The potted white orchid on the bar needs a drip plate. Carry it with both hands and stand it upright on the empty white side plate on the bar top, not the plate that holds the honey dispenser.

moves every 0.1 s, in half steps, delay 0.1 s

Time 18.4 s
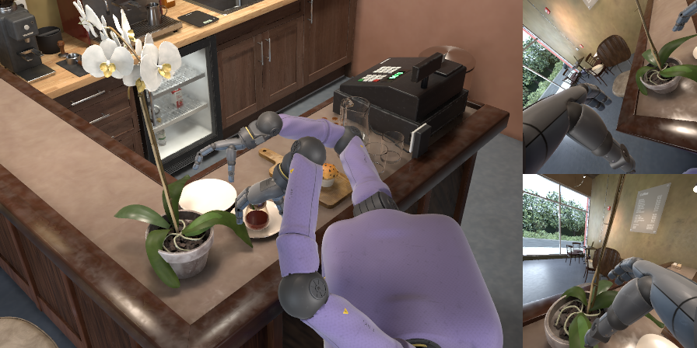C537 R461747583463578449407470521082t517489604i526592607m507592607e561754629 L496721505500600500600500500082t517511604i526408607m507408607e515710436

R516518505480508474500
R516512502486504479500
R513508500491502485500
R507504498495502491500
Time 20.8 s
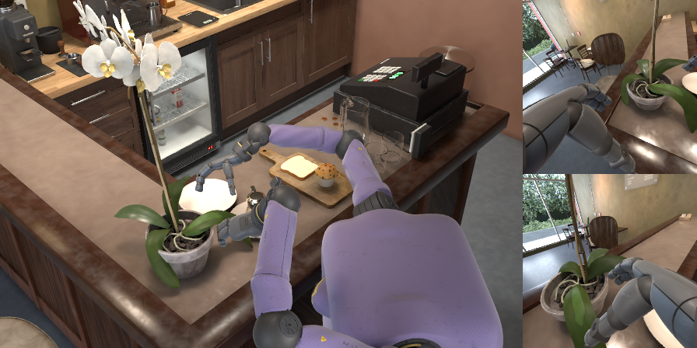C537 R460770592482572433405504530082t517489604i526592607m507592607e562758630 L483746515504591541599492508082t517511604i526408607m507408607e502727425

R483546515498498499500 L467576523536492495500
R480544510498498499500 L468576521536492495500e477578480
R478544506e487496497 L467576520535492494500e482578484
R477546500499498502500e475488496 L468576521535492494500e486586489
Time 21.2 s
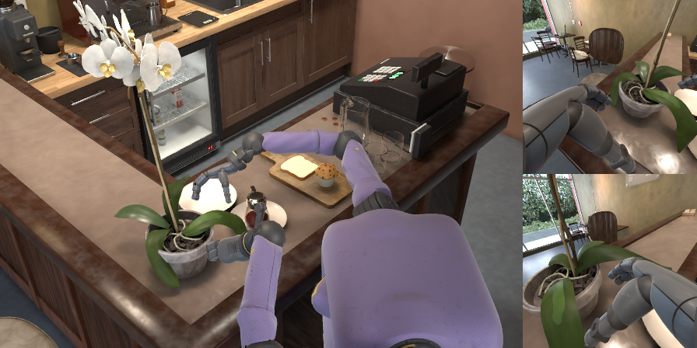C537 R456780596483571432404504528082t517489604i526592607m507592607e560759630 L476763521505576565598485511082t517511604i526408607m507408607e496744421

R473542492e468478493 L467576523536492495500e491592493
R471538485e462476491 L467576523536492495500e496594495
R468532476e457476487 L468576526535492494500e502596504
R469526468e455478486 L469570527534492496500e507594511
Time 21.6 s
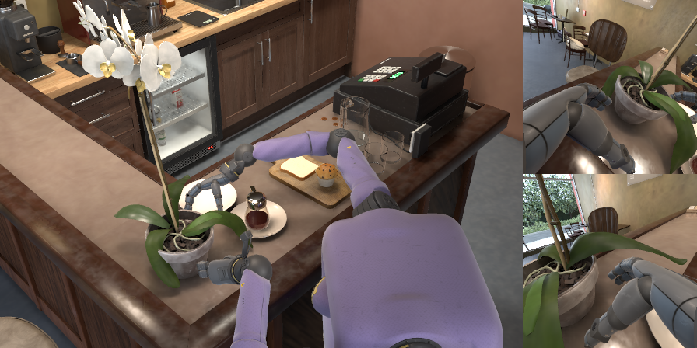C537 R451789595484571431404504527082t517489604i526592607m507592607e554755628 L469777526504559581597479511082t517511604i526408607m507408607e494764419

R475514470 L474556523530494498500e510578513
R484506475500502503500 L481540518522496497500
R492500481 L487522513514498498500
R495498486 L494512508508498499500
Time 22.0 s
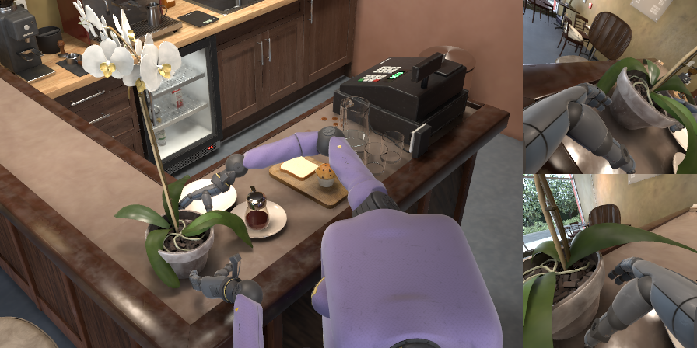C537 R444795589483571432404503527082t517489604i526592607m507592607e547752626 L461792533501537593596472510082t517511604i526408607m507408607e496780421

R499498492 L498504503504498501500
hold
hold
L502498497
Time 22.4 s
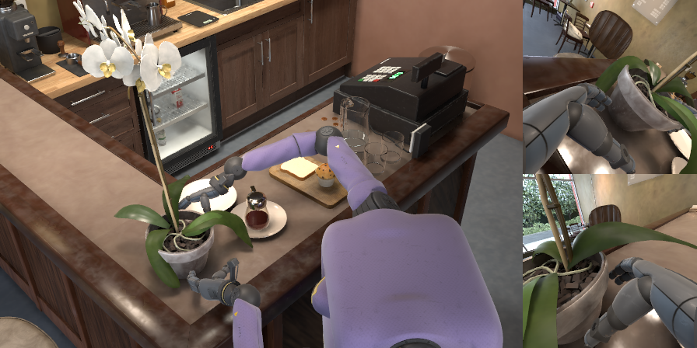C537 R443795588482571432404503528082t517489604i526592607m507592607e546751625 L460794535500533594595472510082t517511604i526408607m507408607e497784423

hold
hold
L504496495
L504494495
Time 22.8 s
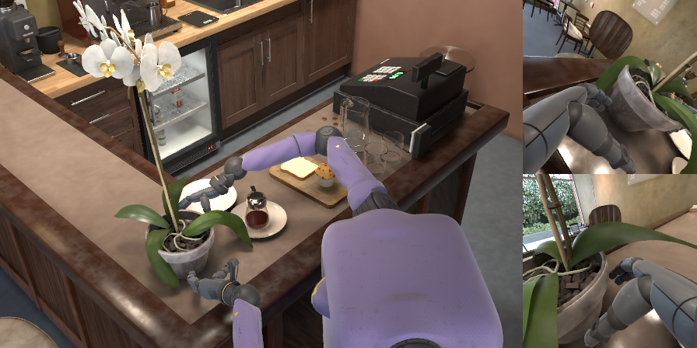C537 R443795588482571432404503528082t517489604i526592607m507592607e546751625 L460794535500533594595472510082t517511604i526408607m507408607e497784423

hold
hold
hold
R493502492500498500500 L495496506
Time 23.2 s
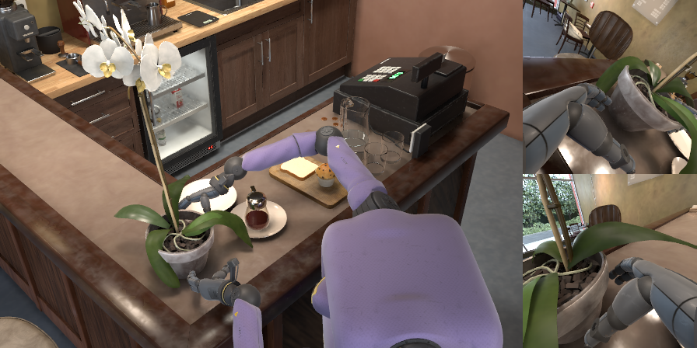C537 R443795588482571432404503528082t517489604i526592607m507592607e546751625 L460794534500533594595472510082t517511604i526408607m507408607e497784422

R483506487497494500500 L487494513500502500500
R479506484496494502500 L481492515
R483504482496494502500e470496487 L483492515500502500500
R493500477e477496490 L491494515
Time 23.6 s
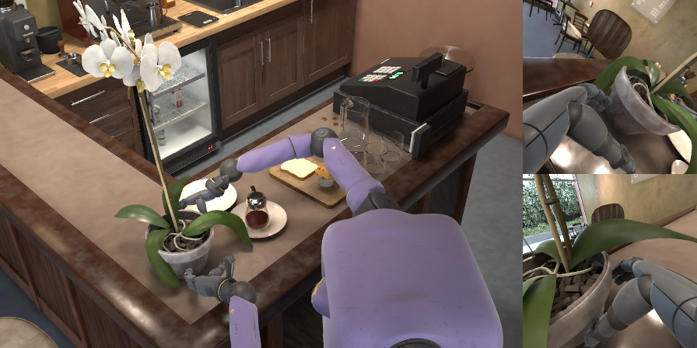C537 R440797586484570430403503525082t517489604i526592607m507592607e542752624 L457793537501533594595471509082t517511604i526408607m507408607e496782425

R500496477e489496494 L496498515
R504496478e489494494 L499498517
R504496475 L498496516
R502496474t504501500 L501494518502502501500
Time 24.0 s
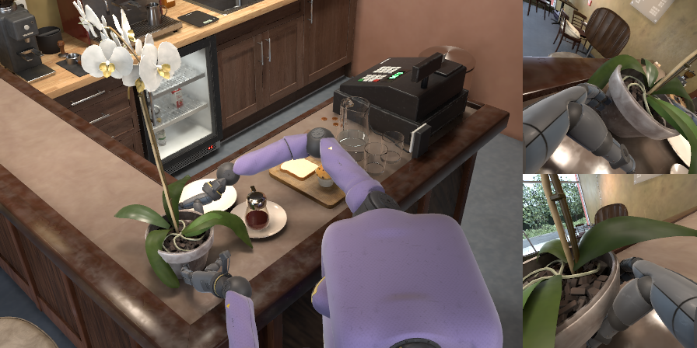C537 R438797583485569429403503523082t514488604i526592606m507592606e539750623 L455793541501533594595471509082t517511604i526408606m507408606e496781429

R504496472t505501501 L501494521
R502496474500496500500t506502501i500496501
Rt507502501i500493502 L508494516
Ri500491503
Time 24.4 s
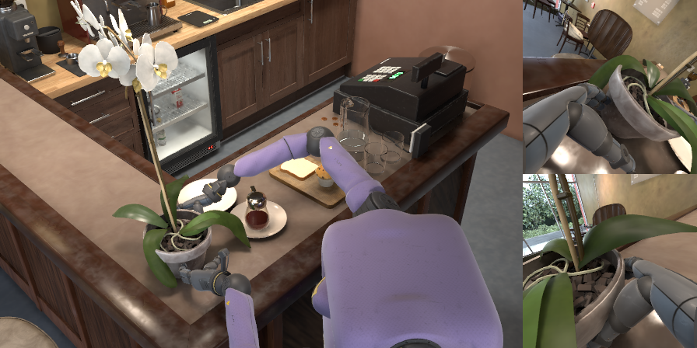C537 R438798582483569429403503525082t514488603i526599604m507598604e539749622 L453793542499534594595471512082t517511604i526407606m507407606e496782431

Rt507502501i500489503 Li500502501
R508494476i500488503
R508490476t507503502i500486504 L512490514
R507480478500492500500t508503501i500485504 L512480514i500504502
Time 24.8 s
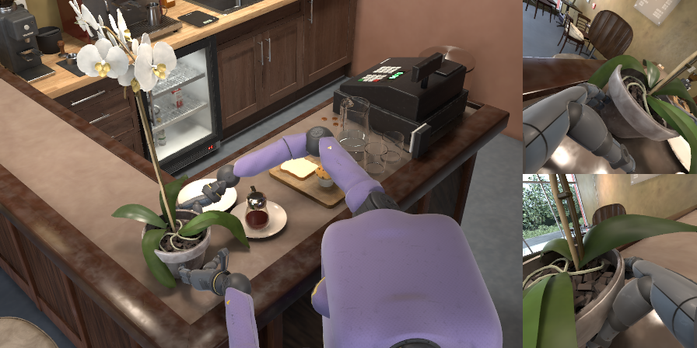C537 R438798581483569429403502525082t515488603i526599604m507599604e539749622 L453793542498534594595471512082t517511604i526406606m507406606e496782431

R506464476500490500500i500483504 L513466515503506502500e496476512
R505448474500488500500i500482504 L516448515503504502500i500505502
R509442462502484501500t505505502i500481504 L525442504503502502500i500506502
R514448440500478503500t505505502i500479504 L534448486504498505500i500507502
